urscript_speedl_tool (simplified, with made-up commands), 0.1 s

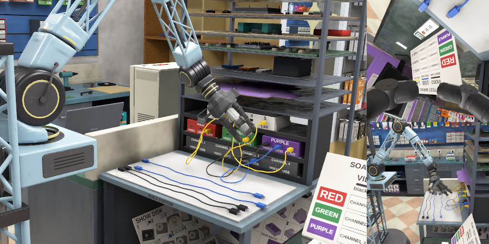R 227 356 1381, 67 69 -28, 12 28 95, 22, tips 0 -23 158, 30 125 156, 0 21 160, -30 125 157. Base. Camera 579, 1 23 97, 100 -3 0

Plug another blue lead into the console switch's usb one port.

speedl(in_tool([0.056, 0.003, 0.103, -0.13, 0.32, 0.55]), a=5)
rq_move(219)
set_thumb([0.000, 0.000, 0.000])
set_index([0.000, 0.000, 0.000])
set_middle([0.000, 0.000, 0.000])
set_ring([0.000, 0.000, 0.000])
set_base([0.000, 0.000, 0.00])
